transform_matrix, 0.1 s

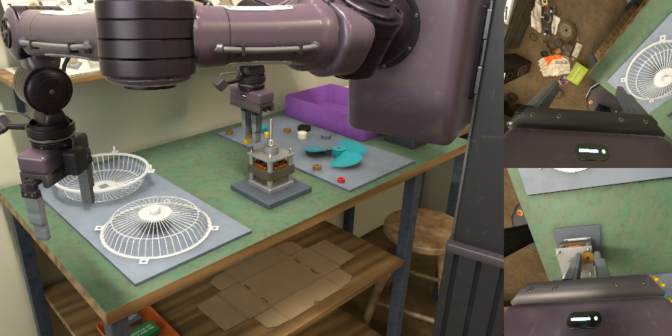R 470 -87 153, 0 0 -100, 97 -25 0, 24. L 443 462 196, 0 0 -100, 33 -95 0, 110. Base. Camera -218 866 589, 54 -74 -41, -81 -58 -1
right matrix: 0.248 0.969 -0.002 0.470 0.969 -0.248 0.003 -0.087 0.003 -0.002 -1.000 0.153; gripper: 0.024
left matrix: 0.945 0.327 0.002 0.443 0.327 -0.945 -0.003 0.462 0.001 0.003 -1.000 0.196; gripper: 0.110
base: 0.000 0.000 0.000

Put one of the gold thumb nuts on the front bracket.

right matrix: 0.250 0.968 -0.002 0.471 0.968 -0.250 0.005 -0.087 0.004 -0.003 -1.000 0.147; gripper: 0.000
left matrix: 0.945 0.326 0.002 0.443 0.326 -0.945 -0.002 0.462 0.001 0.003 -1.000 0.196
